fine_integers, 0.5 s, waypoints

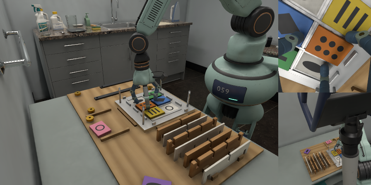R 389 -224 49, -3 15 -99, 97 -23 -6, 76, tips 0 -46 146, 40 23 147, -40 23 147. Base. Camera 900 217 446, -64 -61 -46, -69 73 -1
38859,-22381,4857,-23560,-18638,-1011,7589,0,-4558,14611,3998,2270,14666,-4015,2302,14655,0,0,0

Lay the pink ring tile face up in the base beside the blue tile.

42241,-22920,8309,-21100,-21515,-656,7650,0,-4606,14613,3986,2309,14670,-4082,2332,14657,-12,-14,0
